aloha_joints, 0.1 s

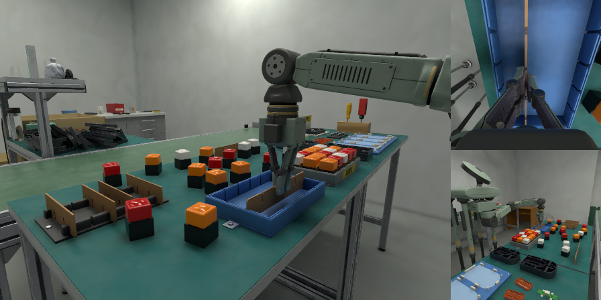R joints -100 104 79 96 -105 -100 -90, 551 392 51, -2 0 -100, 100 3 -2, 2. Torso joints 520. Base. Camera 283 867 241, 66 -73 -21, -74 -67 0
[-1.741, 1.817, 1.387, 1.674, -1.833, -1.740, -1.573, 0.02, 0.520, 0.000, 0.000, 0.000]

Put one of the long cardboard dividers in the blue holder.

[-1.742, 1.809, 1.392, 1.680, -1.825, -1.734, -1.576, 0.00, 0.520, 0.000, 0.000, 0.000]
